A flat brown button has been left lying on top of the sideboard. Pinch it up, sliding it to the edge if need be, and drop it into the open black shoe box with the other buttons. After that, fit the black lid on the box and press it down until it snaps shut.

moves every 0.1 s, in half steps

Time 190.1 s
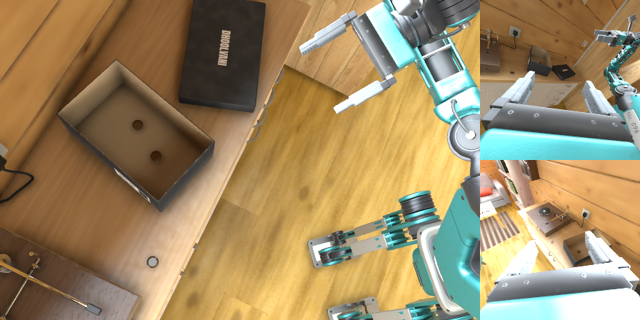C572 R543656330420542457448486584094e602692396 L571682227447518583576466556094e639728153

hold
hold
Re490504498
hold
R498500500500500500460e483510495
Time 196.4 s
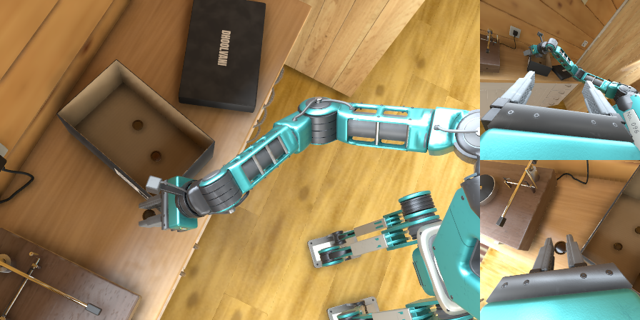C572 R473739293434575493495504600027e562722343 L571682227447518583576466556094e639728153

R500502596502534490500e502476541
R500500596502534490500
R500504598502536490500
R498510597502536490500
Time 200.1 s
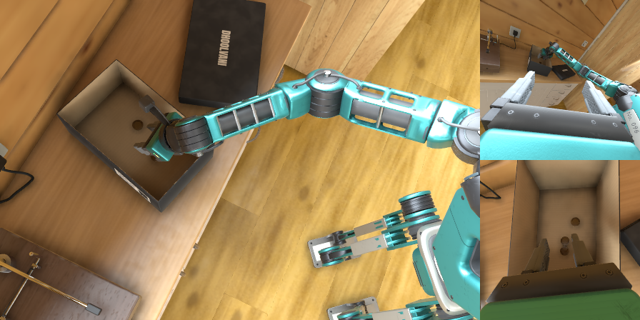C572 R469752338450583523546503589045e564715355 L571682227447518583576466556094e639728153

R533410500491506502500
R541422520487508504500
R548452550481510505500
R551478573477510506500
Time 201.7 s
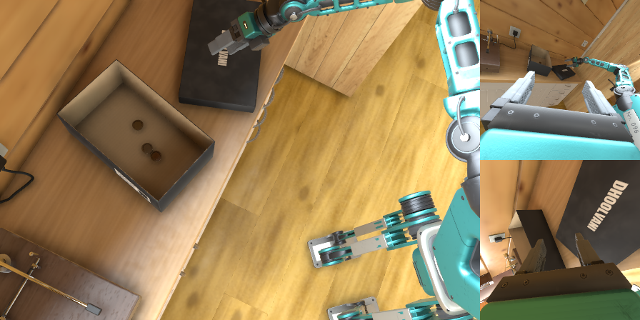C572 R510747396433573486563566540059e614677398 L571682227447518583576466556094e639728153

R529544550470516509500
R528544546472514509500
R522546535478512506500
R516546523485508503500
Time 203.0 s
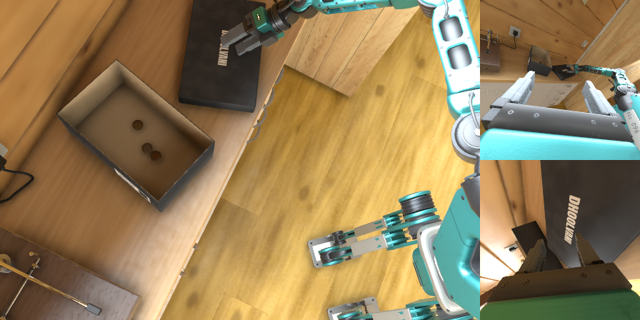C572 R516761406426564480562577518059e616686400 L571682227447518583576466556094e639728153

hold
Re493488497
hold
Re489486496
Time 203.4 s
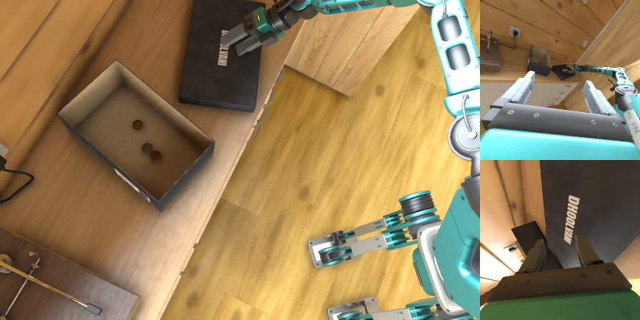C572 R516761406426564480562577518059e614684399 L571682227447518583576466556094e639728153

hold
Re489486496
hold
Re487488495
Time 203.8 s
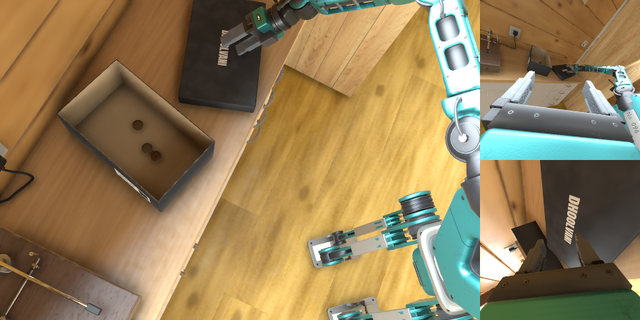C572 R516761406426564480562577517059e612681398 L571682227447518583576466556094e639728153

R498500500e485488495
Re485488495
Re485484493
hold
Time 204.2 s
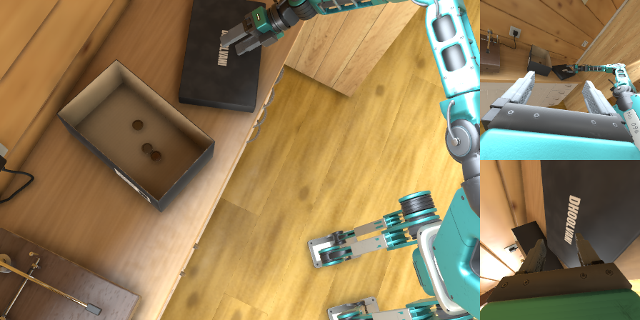C572 R516761406426564480562577518059e608678397 L571682227447518583576466556094e639728153

Re487488493
hold
hold
hold
hold
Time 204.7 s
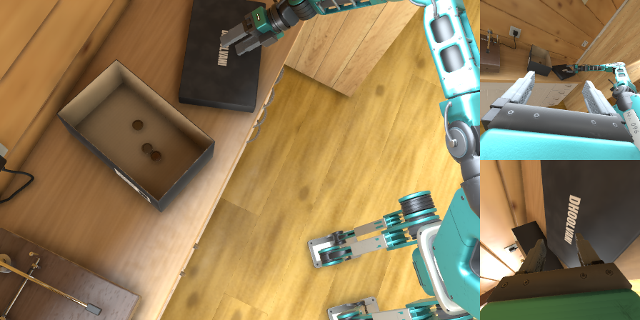C572 R516761406426564480562577518059e607676396 L571682227447518583576466556094e638728153

R500506500
R500514500498500500500
R502514498
R505512497
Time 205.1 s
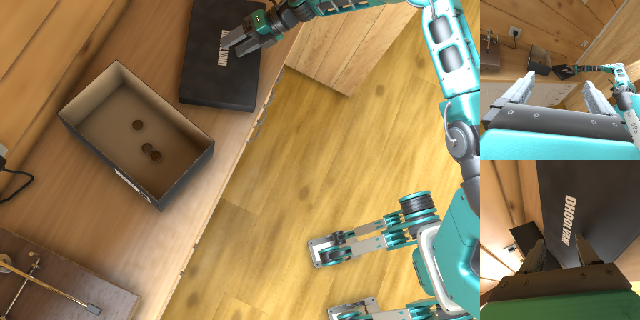C572 R516764406426564479562577517058e607678397 L571682227447518583576466556094e638728153

R509506496
R516504493
R525504488
R533504486
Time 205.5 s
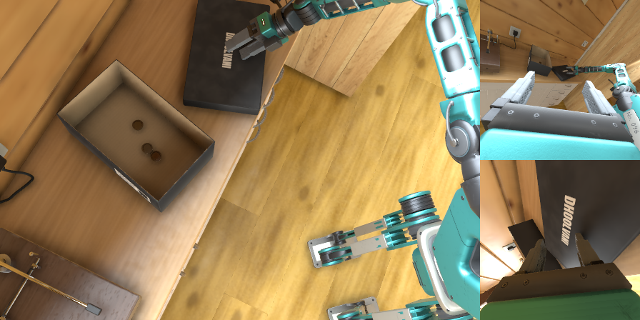C572 R520764404426564479562577517058e608676397 L571682227447518583576466556094e638728153

R542504482e515474499
R549504479
R549504479
R546504480
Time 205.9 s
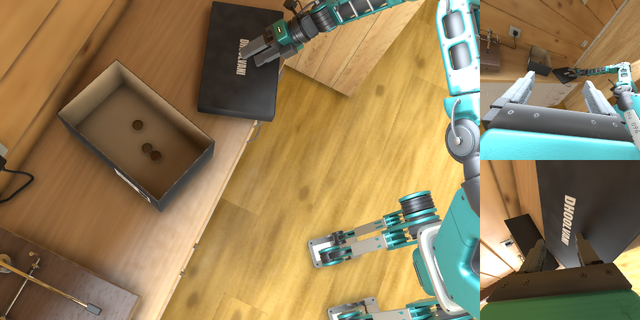C572 R530764399426564479562577517058e613671397 L571682227447518583576466556094e639728153

R538504485
R527504489
R513504494
hold
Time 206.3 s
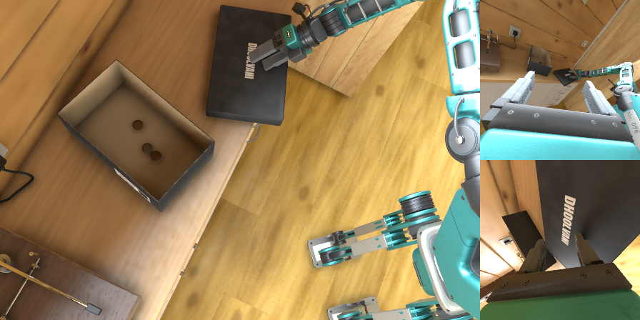C572 R534764398426564479562577517058e616669397 L571682227447518583576466556094e639728153

hold
R506490499500502502500
R513474498499504504500
R529470495500508512500
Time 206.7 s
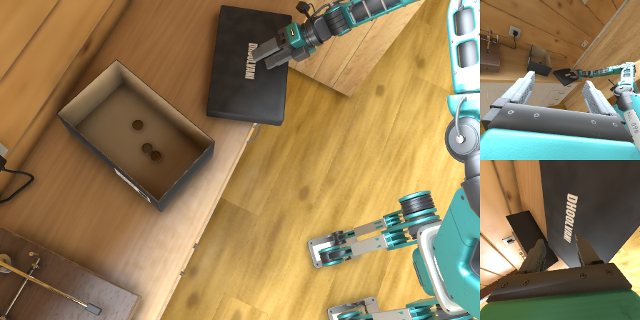C572 R536760397424562481560579515059e618667396 L571682227447518583576466556094e639728153

R549476491498512520500
R566486484497514526500
R575494482497518528500
R570506483496520530500
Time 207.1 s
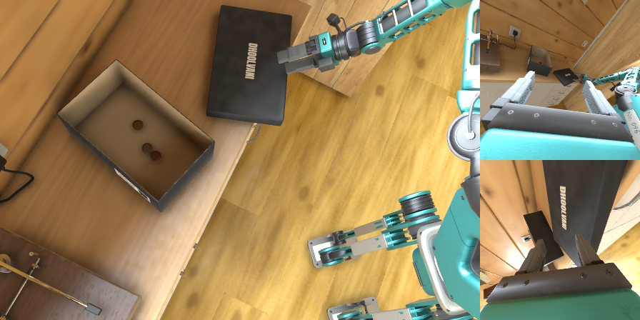C572 R551757394411545490544589506059e632667397 L571682227447518583576466556094e639728153

R559522487498518530500
R534548490498518530500
R511566494498518530500e413596516
R501564496499516526500e387598503
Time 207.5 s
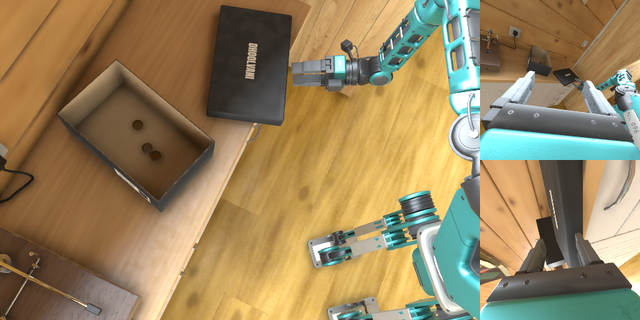C572 R557769392403523502523597500059e624681400 L571682227447518583576466556094e638728153

R500554498500514520500e404584492
R494536499499510514500e441560489
R484518499499504508500
R477508502499502504500
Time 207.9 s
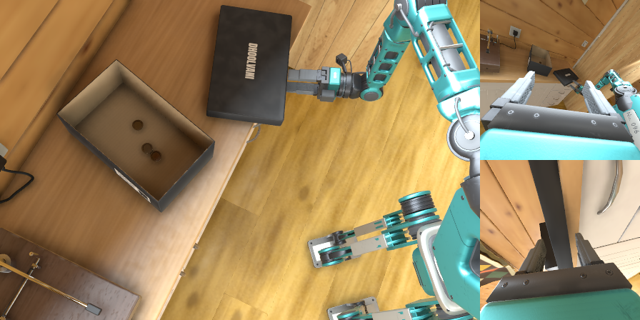C572 R555775392401514508514599499059e609694398 L571682227447518583576466556094e638728153

R479502502
hold
R498498502
R500500500
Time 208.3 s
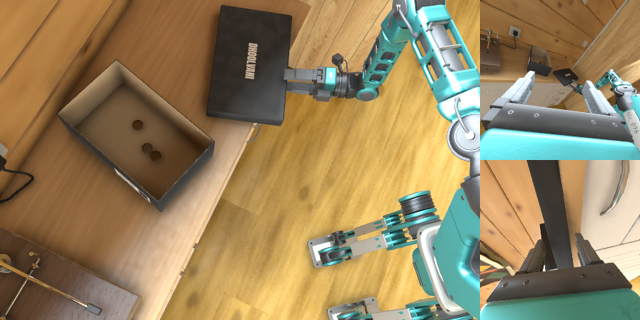C572 R553775392401514508514599499059e609695398 L571682227447518583576466556094e638728153

hold
R500500500500500500460
R500502500500500500460
R502502498500500498460
R502502498500498498460
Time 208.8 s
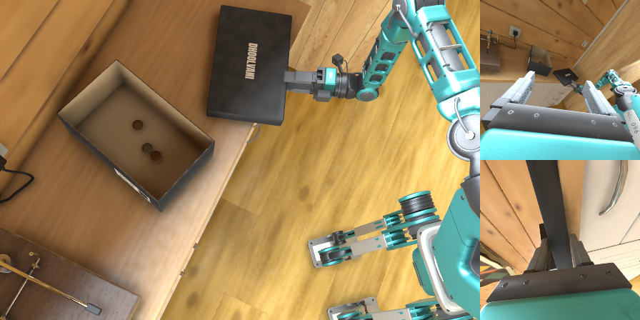C572 R554776392401514508514599499036e609695398 L571682227447518583576466556094e638728153

R500500500500498500460
hold
hold
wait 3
R500486500
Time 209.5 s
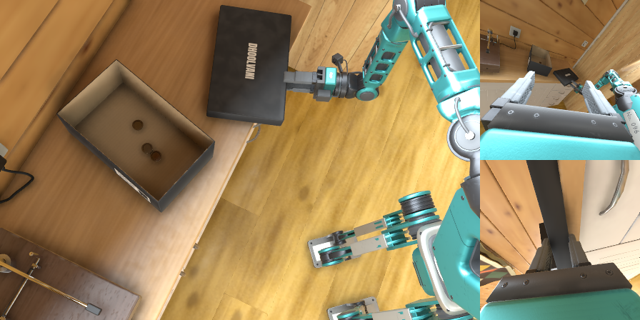C572 R554775392401514508514599499035e609695398 L571682227447518583576466556094e638728153

R500470500
R496448497500494500500
R493432495500490500500
R489416492500486500500e555420502
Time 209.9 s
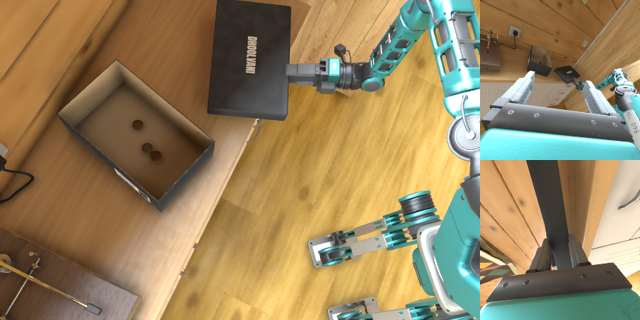C572 R552763391401515503515599499035e617685400 L571682227447518583576466556094e638728153

R486406489500482500500e556416494
R478406486500478500500e555422488
R467410480498474500500
R448424472498470498500
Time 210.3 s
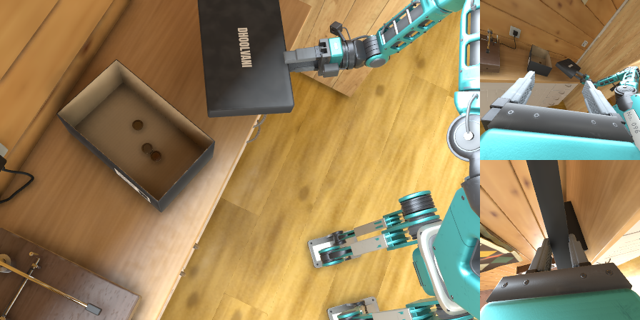C572 R546743387403516485516599502035e629668398 L571682227447518583576466556094e639728153

R433444465500468498500
R420466460500468498500
R412484457498470498500
R413494455498472498500
